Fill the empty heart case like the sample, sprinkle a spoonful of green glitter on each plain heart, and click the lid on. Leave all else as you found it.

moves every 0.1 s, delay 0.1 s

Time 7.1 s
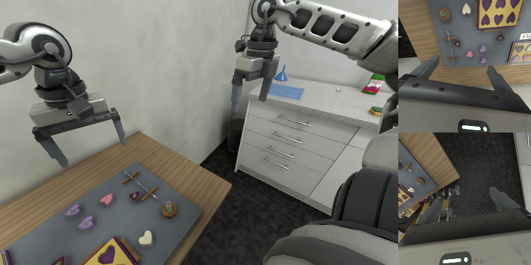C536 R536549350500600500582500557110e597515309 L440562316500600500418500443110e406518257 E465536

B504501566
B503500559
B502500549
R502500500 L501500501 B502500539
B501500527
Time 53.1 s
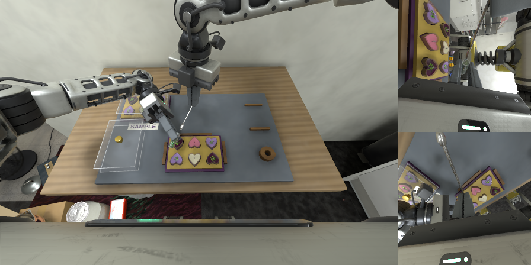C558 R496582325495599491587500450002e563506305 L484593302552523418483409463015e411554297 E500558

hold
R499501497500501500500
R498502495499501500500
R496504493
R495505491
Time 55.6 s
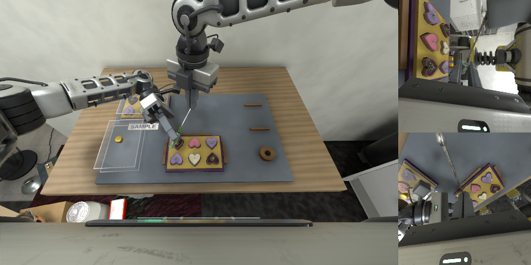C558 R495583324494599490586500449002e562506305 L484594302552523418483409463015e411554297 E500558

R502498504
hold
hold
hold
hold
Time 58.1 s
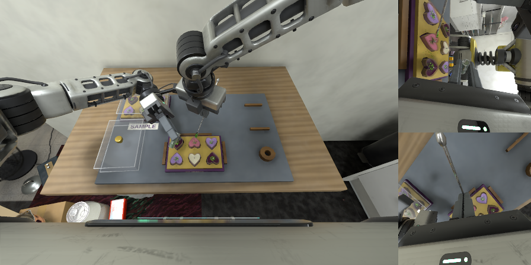C558 R504592323513596523586500450002e558500303 L484594302552523418483409463015e411554297 E500558

R496493492514500492500
R495493492514500492500
R495494492513501493500
R496495492511501494500e476499495
R498497496507500496500e487502498
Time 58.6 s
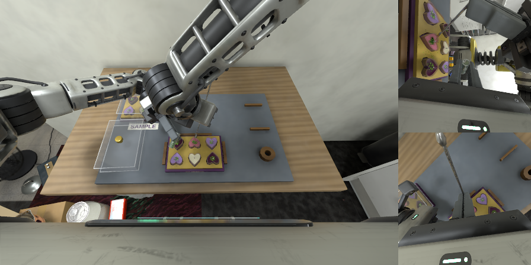C558 R501588319527585546586500449002e542494300 L484594302552523418483409463015e411554297 E500558

hold
hold
hold
hold
R501498501496500502500
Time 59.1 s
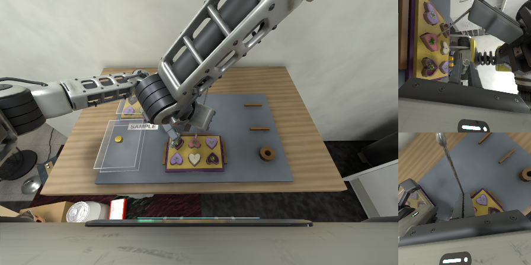C558 R501587318529582549586500449002e538494299 L484593302552523418483409463015e411554297 E500558

R502496503491500505500
R503494504488500507500
R503494505486500508500
R502494505485500509500
R502495504484500509500
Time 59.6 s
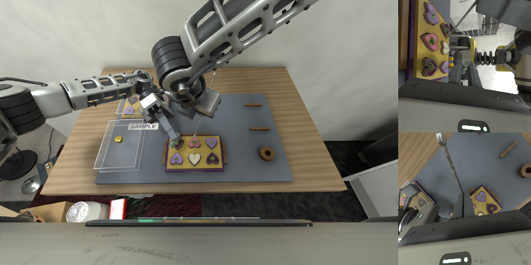C558 R502585320519593532586500449002e551494301 L484593302552523418483409463015e411554297 E500558

R502495503484500509500
R502496503485500508500
R501497503485500508500
R499497503485500508500
R494497505487500508500
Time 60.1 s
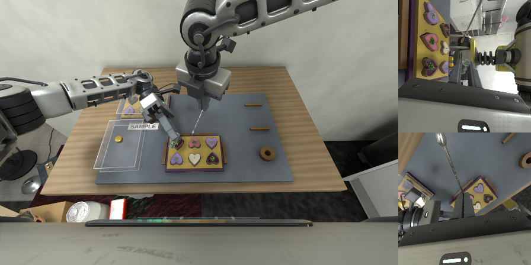C558 R503582322502600504586500449002e566500303 L484593302552523418483409463015e411554297 E500558

R488498507489500506500
R485500508493500503500
R484501507498500501500
R488501502
R493502498
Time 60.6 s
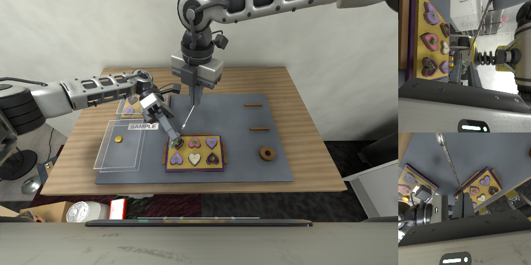C558 R496582325495599490586500449002e565508305 L484594302552523418483409463015e411554297 E500558

R496503496
R497504495
R497505493
R496505492
R495505492
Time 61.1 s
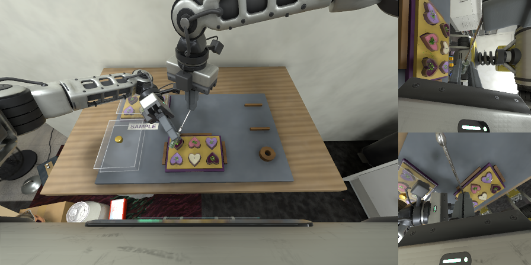C558 R494584322495599491586500449002e563508306 L484593302552523418483409463015e411554297 E500558

R495505492e495498500
R495504492
R496503492
R496504492
R496504493
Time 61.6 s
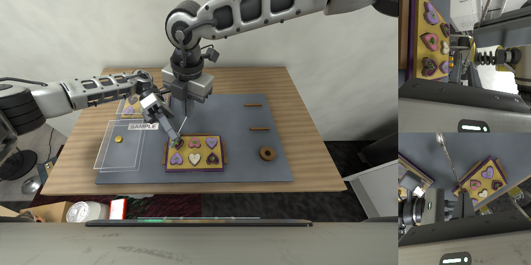C558 R491586318495599491586500449002e561508306 L484594302552523418483409463015e411554297 E500558

R496504493
R497503495
R499500498
R501498501
R503496505
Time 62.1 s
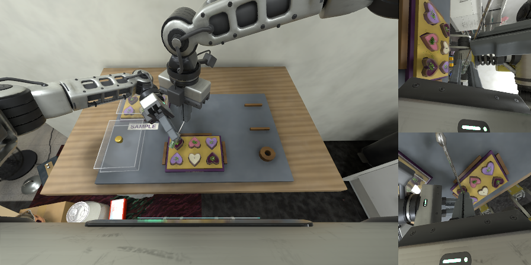C558 R490587315495599491586500449002e559508306 L484594302552523418483409463015e411554297 E500558

R504495508
R505495509
R505495509
R505495509
R505495509
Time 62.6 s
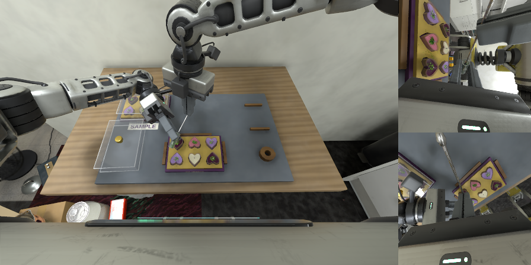C558 R492585320495599491586500449002e561508306 L484594302552523418483409463015e411554297 E500558

R505495509
R505495509
R505496508
R504497507
hold
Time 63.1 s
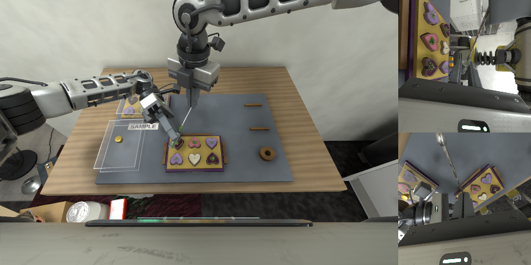C558 R495582324495599491586500449002e563507305 L484594302552523418483409463015e411554297 E500558

hold
R500500500
hold
hold
hold
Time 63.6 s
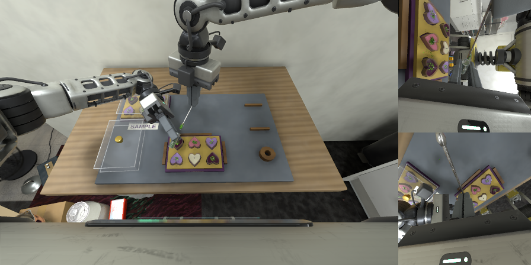C558 R496582325495599491586500449002e563507305 L484594302552523418483409463015e411554297 E500558

R503500498
R507501496
R513502492
R516505488
R516510486
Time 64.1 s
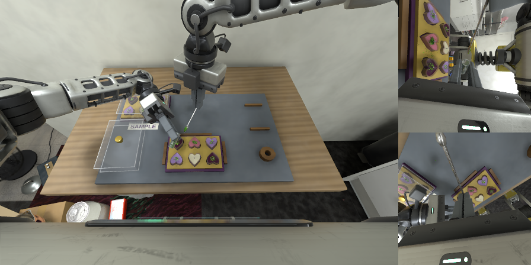C558 R500583322495599491586500449002e567507305 L484594302552523418483409463015e411554297 E500558

R514516485e512501498
R510520486e507502499
R506521487
R504521488
R504520489
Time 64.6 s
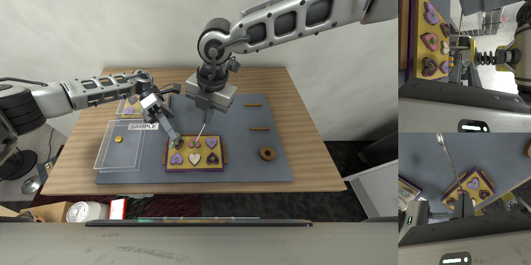C558 R505592315495599491586500449002e572508304 L484594302552523418483409463015e411554297 E500558

R503515492
R502509494501500500500
R500500496506500497500
R498492496511500493500
R497489495514500492500
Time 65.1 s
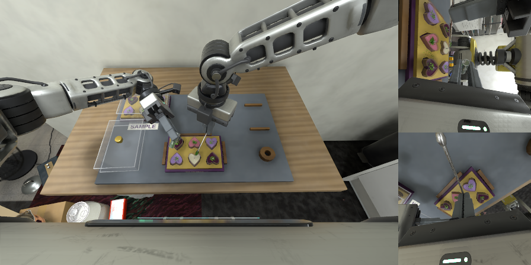C558 R506597311498600497586500449002e571510304 L484594302552523418483409463015e411554297 E500558

R497490494514500492500
R497490494514500492500
R496491494514500492500
R495491493514500492500
R496492493514500492500
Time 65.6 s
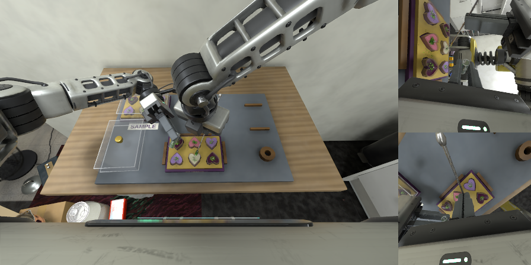C558 R504592308513596523586500449002e557499303 L484594302552523418483409463015e411554297 E500558

R496492492514500492500
R495493492513500492500e462489489
R495494492513500492500e463493489
R496495493512500493500e471501493
R498497495e486504498
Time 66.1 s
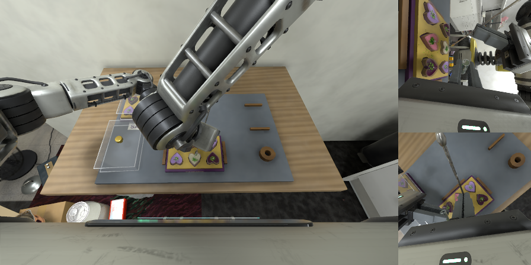C558 R501588303527584546586500449002e538493298 L484594302552523418483409463015e411554297 E500558

R499499499502500499500
R500500500
hold
hold
hold
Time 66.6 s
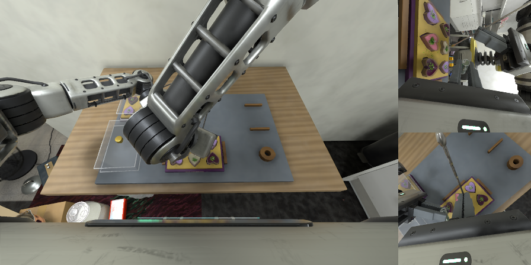C558 R501587303529582549586500449002e534494298 L484594302552523418483409463015e411554297 E500558

hold
R501500501
R505501503497499501500
R511502507493497502500 L501500500
R521503514486494503500 L506500500502499499500
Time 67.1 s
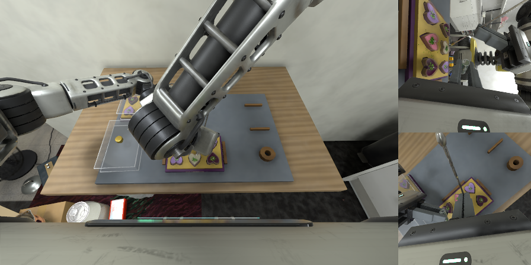C558 R503588304528584547587499450002e536494298 L484594302552523418483409463015e411554297 E500558

R531504520481492505500 L513501499506499498500
R539505524476490506500 L524501499510499496500
R543505527473489507500 L535501499514498494500
R545504529472489507500e579531492 L543502498519496492500e507499505
R546503528473488507500e562536490 L549502498521496491500e510499505
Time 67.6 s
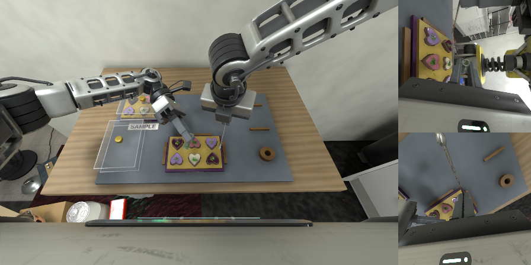C558 R522590316512599512594493467002e572497300 L497594301557533425477418447015e413554298 E500558

R548502528472487507500 L553502499522496490500e514501506
R548501529472487507500 L555501499523496490500
R545505527474488507500 L554501499524496490500
R540510525477489506500 L553500499523495490500
R530518518483491504500 L554500499523495490500
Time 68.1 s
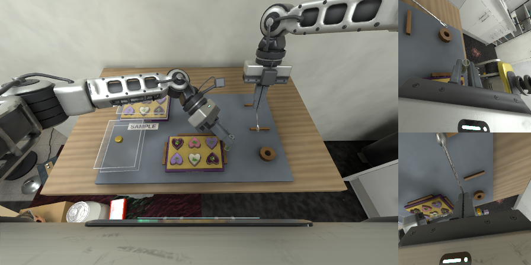C558 R547592330500593463600497491002e591514297 L526595300570548447469453417015e421555301 E500558

R518527511489494503500 L554501499523496490500
R509533506495497501500 L551502500522496491500
R503535503 L546504500519496492500
R500530501 L534510500514497494500
R500521501 L520517500509498496500
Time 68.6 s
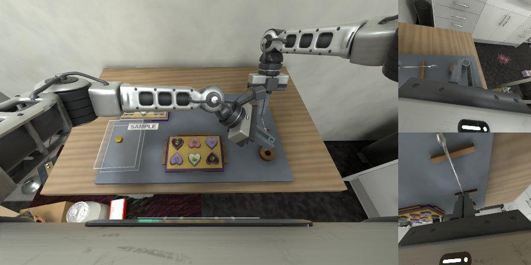C558 R555608334499586449600500499002e583529302 L553596299581551471471493405015e436556304 E500558

R499513501 L508519500505499498500
R499508501500499500500 L503516500
R500504500 L500511501
hold
hold
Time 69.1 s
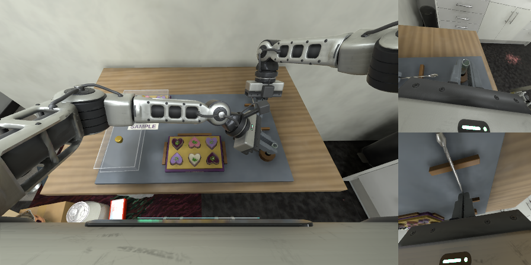C558 R555613334500586450600500500002e581534303 L556604299583550475472500404015e441561302 E500558

R500500500
hold
L500502500500499500500
L500505500
L500508500
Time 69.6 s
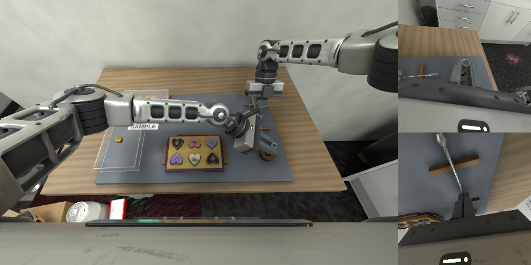C558 R555613334500586450600500500002e581534303 L556604299583550476473500404015e441561302 E500558

L500509500
L500510499
L500509499
L500505500
hold
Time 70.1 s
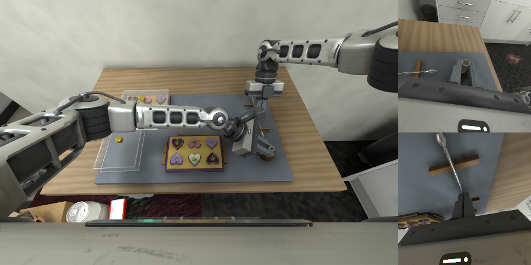C558 R555613334500586450600500500002e581534303 L556609299583550476473500404015e441564300 E500558

hold
R500500500500500500518 L500500500500500500521
hold
hold
hold
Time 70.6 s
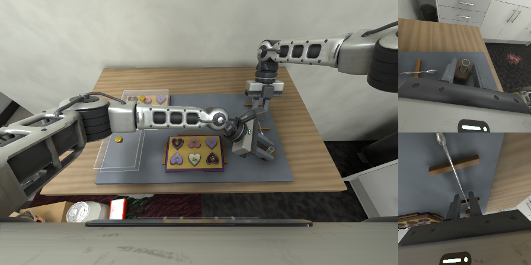C558 R555613334500586450600500500020e581534303 L556609299583550476473500404036e441564300 E500558

hold
hold
R500497500 L500497500
R500490500 L500490500
R500478500e505482499 L497481501500500501508
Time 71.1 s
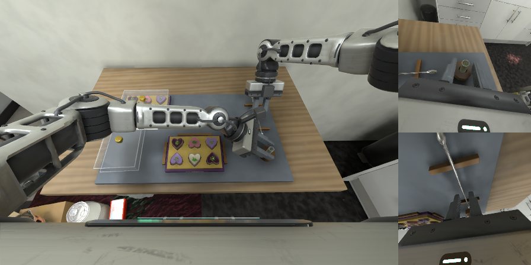C558 R555612334500586450600500500020e581534303 L556608299583550476473500404036e441564300 E500558

R500461500 L487469501501500504500e487465516
R501449500500500500524 L472465502502500507500e477453518
R505446499 L455477503503500511500e467454512
R510456499 L442492503503500514500e461459504
R512482500 L436500504503500516500e458466497
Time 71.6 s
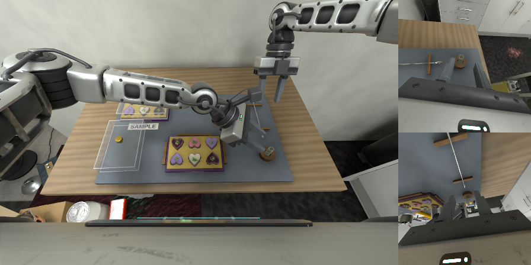C558 R556589334500587450600500500044e586520301 L541595300576561479473501404044e432546307 E500558

R510504500 L435503504504500516500e460472492
R506508500 L435505504504500516500e463473489
L435504504503501516500e464474486
L435503504503501516500
L435503504504500517500
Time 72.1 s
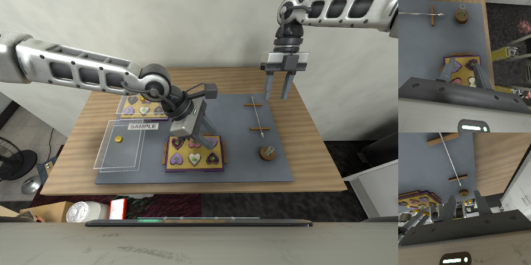C558 R560588334500586450600500500044e589519299 L506596303555582485473500404044e410529303 E500558

L434503505504500517500
L434503505504500517500
L433503505504500517500e473486475
L433503504504501517500e475487474
L434502504503501516500e477490473
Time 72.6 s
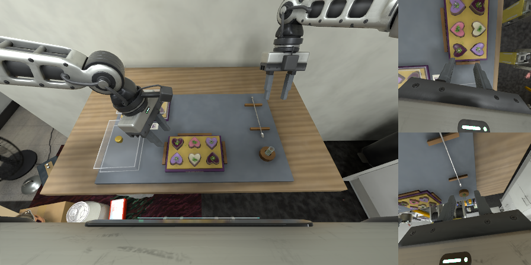C558 R560588334500586450600500500044e588519299 L471597306528596493474501403044e392520290 E500558

L434502505503500516500
L437501505504500516500
L445503504503500514500
L464508502501500509500
L482511501501500505500e497511495
